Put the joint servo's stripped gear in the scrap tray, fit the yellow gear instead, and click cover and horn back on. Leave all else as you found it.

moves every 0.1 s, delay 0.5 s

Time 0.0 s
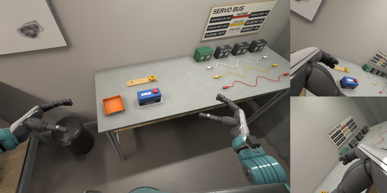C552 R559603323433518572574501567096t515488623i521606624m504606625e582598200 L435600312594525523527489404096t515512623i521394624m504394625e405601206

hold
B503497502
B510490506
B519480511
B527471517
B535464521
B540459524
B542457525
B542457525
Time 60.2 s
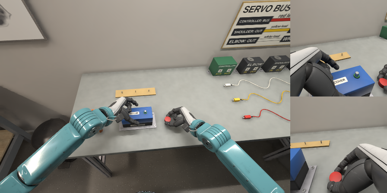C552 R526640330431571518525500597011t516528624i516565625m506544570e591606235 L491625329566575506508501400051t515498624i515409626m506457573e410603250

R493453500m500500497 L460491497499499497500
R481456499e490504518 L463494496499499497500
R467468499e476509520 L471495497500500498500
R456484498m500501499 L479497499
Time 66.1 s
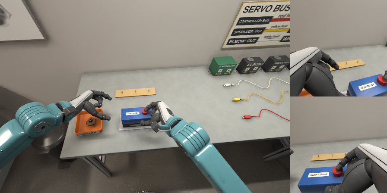C552 R500619322431570520525498597026t515518624i517574625m506544574e574612238 L464611327572569507510500400050t515498624i515409626m506457574e387589242

R526472506499491500500i502502500
R535479507499491500500i503495501e545483519
R538486508500492501500e548479512
R536489507500494501500i501496500
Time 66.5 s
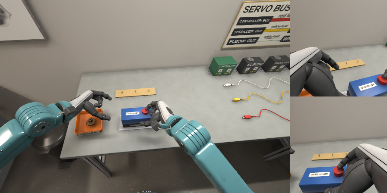C552 R500617322432571517524499597039t515511624i513586625m506544574e574612239 L465611327572569507510500400050t515498624i515409626m506457574e387589242

R529491506500495500500
R520494504500496500500i500499500
R511497503
R505499501
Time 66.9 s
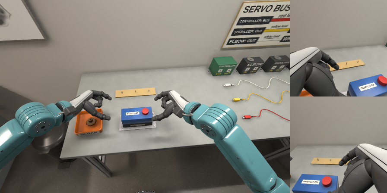C552 R512607324430571508512500599049t515504624i515592625m506544574e586608247 L464611327572569507510500400050t515498624i515409626m506457574e387589242

hold
hold
hold
hold
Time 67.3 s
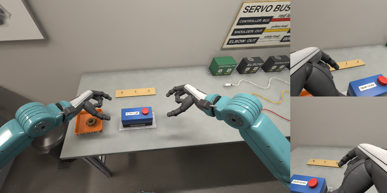C552 R523604326429571504505500600047t515504624i515589625m506544574e601600249 L464612327572569507510500400050t515498624i515409626m506457574e387589242

hold
R499501499
hold
hold
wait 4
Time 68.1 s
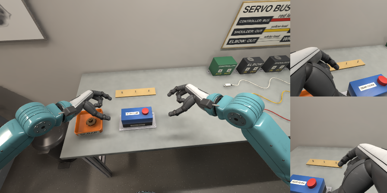C552 R523604326429571504505500600047t515504624i515589625m506544574e602599249 L464612327572569507510500400050t515498624i515409626m506457574e387589242

hold
hold
hold
hold
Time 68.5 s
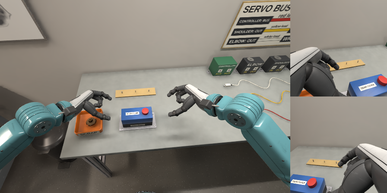C552 R523604326429571504505500600047t515504624i515589625m506544574e602599249 L465612327572569507510500400050t515498624i515409626m506457574e387589242

hold
hold
hold
hold
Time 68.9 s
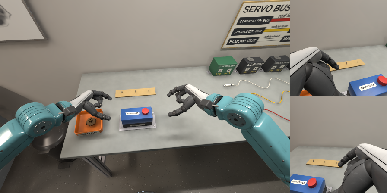C552 R523604326429571504505500600047t515504624i515589625m506544574e602599249 L464612327572569507510500400050t515498624i515409626m506457574e387589242

done
